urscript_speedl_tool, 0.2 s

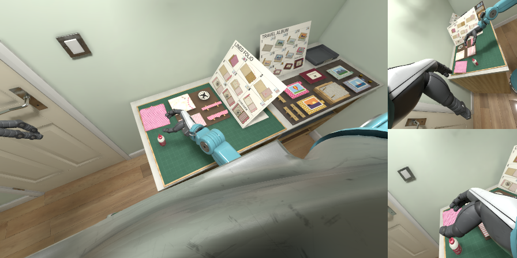R -111 514 330, -89 44 8, 9 -1 100, 56, tips 15 12 124, 21 82 125, 4 82 125. L -438 335 126, 0 100 0, -51 0 -86, 96, tips 15 12 123, 21 -106 124, 4 -106 125. Base. Camera 748, 0 86 50, 100 0 0

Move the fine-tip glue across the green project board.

speedl(in_tool([-0.087, -0.001, 0.043, 0.00, 0.00, 0.00]), a=5) # right
rq_move(107) # right
set_thumb([0.000, 0.000, 0.000]) # right
set_index([0.000, 0.000, 0.000]) # right
set_middle([0.000, 0.000, 0.000]) # right
speedl(in_tool([-0.004, 0.002, 0.091, 0.00, 0.00, 0.00]), a=5) # left
rq_move(0) # left
set_thumb([0.000, 0.000, 0.000]) # left
set_index([0.000, 0.000, 0.000]) # left
set_middle([0.000, 0.000, 0.000]) # left
set_base([0.000, 0.000, 0.00])
